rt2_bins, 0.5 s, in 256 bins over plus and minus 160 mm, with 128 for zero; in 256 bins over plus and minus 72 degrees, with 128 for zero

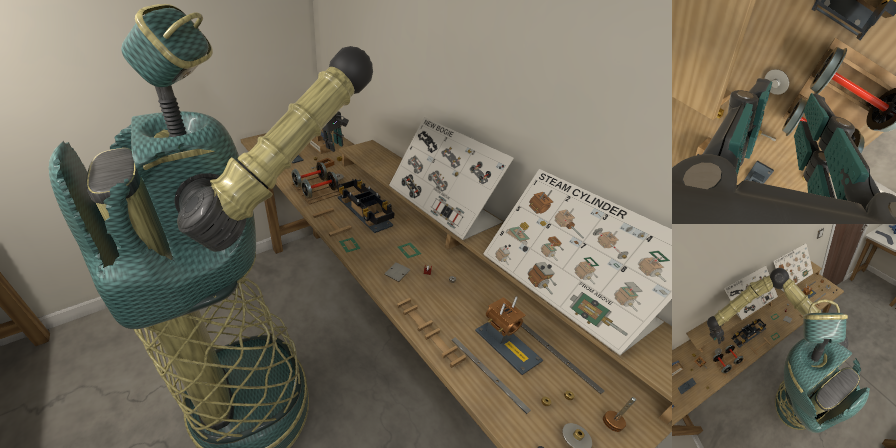R 653 349 218, 17 15 -97, -94 -26 -21, 36. Base. Camera 60 -1009 883, 32 74 -60, 91 -42 -4

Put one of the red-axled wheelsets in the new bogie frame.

0 129 127 128 128 128 128 174 128 128 133
